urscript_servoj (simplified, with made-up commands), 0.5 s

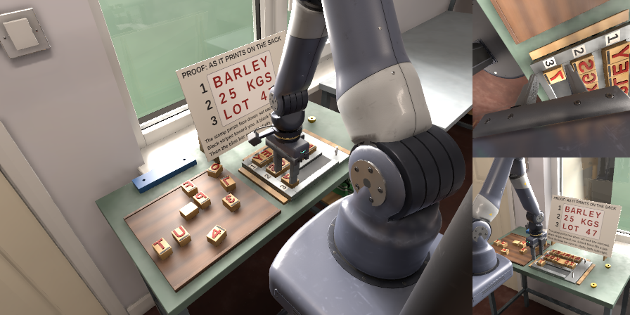R joints 17 41 118 1 20 -102, 356 -89 69, 1 0 -100, 100 -10 1, 49. Torso joints 507. Base. Camera -55 364 621, 63 -46 -63, -64 -77 -8
servoj([0.2948, 0.7132, 2.0637, 0.0146, 0.3576, -1.7831])
rq_move(141)
set_torso([0.507])
set_base([0.000, 0.000, 0.0000])

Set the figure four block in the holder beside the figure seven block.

servoj([-0.1349, 0.6666, 2.1004, -0.0050, 0.3658, -0.6696])
set_base([0.000, 0.000, -0.0001])
